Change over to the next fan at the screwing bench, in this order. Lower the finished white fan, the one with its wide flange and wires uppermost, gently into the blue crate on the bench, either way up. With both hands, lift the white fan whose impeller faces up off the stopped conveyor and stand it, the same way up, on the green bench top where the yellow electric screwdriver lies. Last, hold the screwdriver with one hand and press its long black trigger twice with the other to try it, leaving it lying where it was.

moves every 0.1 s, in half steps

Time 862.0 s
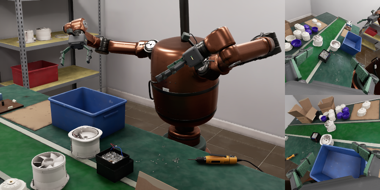C520 R410618694501568426402515512138e434617813 L525593568425560529535497594138e638569608

R500500500500500500460 L500500500500500500460
R501504496500502500460 L498504503500502500460
R501514488499502497460 L491510506497506501460
R502530472501506496460 L480522513492512502460
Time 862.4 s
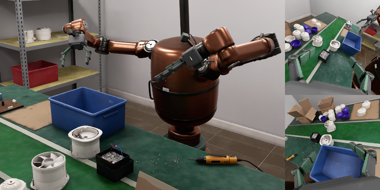C520 R410619693501568426402516513123e434617813 L524594568426560530537498593124e637570607

R502550453500510493460 L465536520486520503460
R503566437499512490460 L455550528483528503460
R503576427499514487460 L448558531481532504460e455644415
R504584418499516487460 L444562530481534504460e442642421
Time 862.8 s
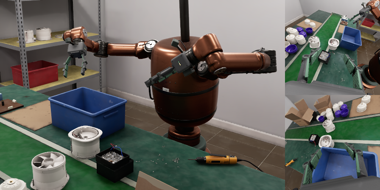C520 R411631682500568427404522520086e432622808 L517602573430562536551508586088e633585597

R504590414499518487460 L438564536478538504460
R504594411500518486466 L434568542476540503465
R504596411500520486500 L431572543473542504500
R503596408500518486500 L432572541475542505500
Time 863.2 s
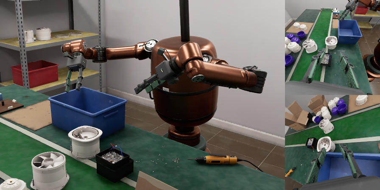C520 R412647667498568427409530530050e430629797 L506614579438566542569520569051e621602587

R505594410502518487500 L433572540475542505500
R505586412506516484500 L435572541475540505500
R504574418511510483500 L434572542475540505500
R504558426519504482500 L435572541475540505500
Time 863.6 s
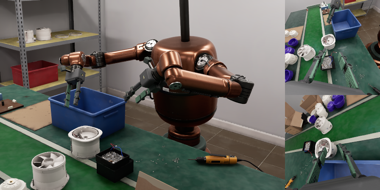C520 R412661652499571430415537538048e429636783 L494627586447571546583531547048e607612583

R504542433528498480500 L435572541475540505500
R505528438533494479500 L435574541473540504500
R504518443538490479500 L435572541475540505500
R505514446538488479500 L435572541475540505500
